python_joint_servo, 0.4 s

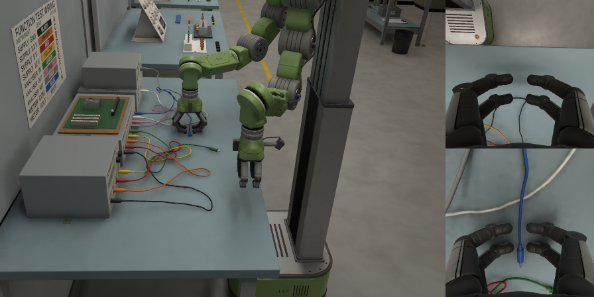R joints -38 -2 40 54 144 111 -1, 419 71 -3, 0 0 -100, -100 -5 0, 19, tips 18 -18 130, 18 18 130, -18 18 130, -18 -18 130. L joints 64 -3 28 89 118 150 -36, 251 545 86, 0 -1 -100, -1 100 -1, 20, tips 18 18 131, 18 -18 130, -18 -19 130, -18 18 131. Torso joints 820. Base. Camera 411 1590 781, -7 -87 -49, -100 5 5
right.servo_j([-0.672, -0.039, 0.696, 0.939, 2.506, 1.945, -0.009])
right.gripper.move(0.019)
right.move_thumb(0.018, -0.018, 0.130)
right.move_index(0.018, 0.018, 0.130)
right.move_middle(-0.018, 0.018, 0.130)
right.move_ring(-0.018, -0.018, 0.130)
left.servo_j([1.119, -0.061, 0.484, 1.557, 2.066, 2.622, -0.623])
left.gripper.move(0.020)
left.move_thumb(0.018, 0.018, 0.131)
left.move_index(0.018, -0.018, 0.130)
left.move_middle(-0.018, -0.019, 0.130)
left.move_ring(-0.018, 0.018, 0.131)
torso.move(0.820)
base.move(0.000, 0.000, 0.000)

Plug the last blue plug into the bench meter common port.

right.servo_j([-0.669, -0.036, 0.688, 0.934, 2.513, 1.934, -0.005])
right.gripper.move(0.013)
right.move_thumb(0.018, -0.013, 0.131)
right.move_index(0.018, 0.015, 0.131)
right.move_middle(-0.018, 0.015, 0.131)
right.move_ring(-0.018, -0.015, 0.131)
left.servo_j([1.118, -0.060, 0.484, 1.556, 2.065, 2.622, -0.621])
left.move_ring(-0.018, 0.018, 0.130)
